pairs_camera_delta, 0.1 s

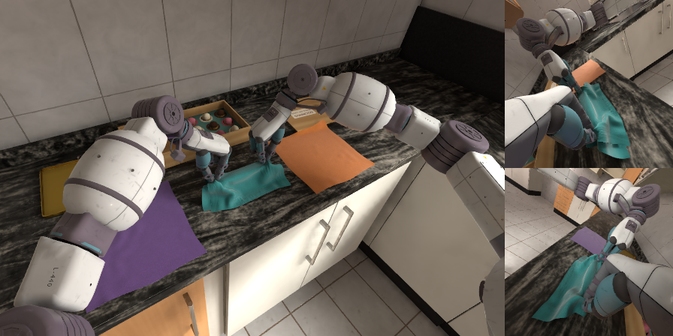R 36 -34 879, -7 72 69, -84 33 -42, 0, tips 21 47 154, 25 66 155, 9 56 79. L -110 21 806, -7 71 70, -85 33 -42, 0, tips 21 -48 154, 24 -68 156, 9 -56 79. Base. Camera 662, 7 -72 -70

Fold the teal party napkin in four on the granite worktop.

R: position x=-9 y=+4 z=+21 rotation rx=+0.3 ry=+0.0 rz=+0.1 thumb thumb_x=+3 thumb_y=+21 thumb_z=-8 index index_x=+4 index_y=-22 index_z=-9 middle middle_x=+0 middle_y=+0 middle_z=+0 | L: position x=-9 y=+4 z=+21 rotation rx=+0.2 ry=-0.1 rz=+0.1 grip=+1 thumb thumb_x=+2 thumb_y=-21 thumb_z=-8 index index_x=+3 index_y=+21 index_z=-8 middle middle_x=+0 middle_y=+0 middle_z=+0 | base forward=+0 left=+0 turn_left=+0.0
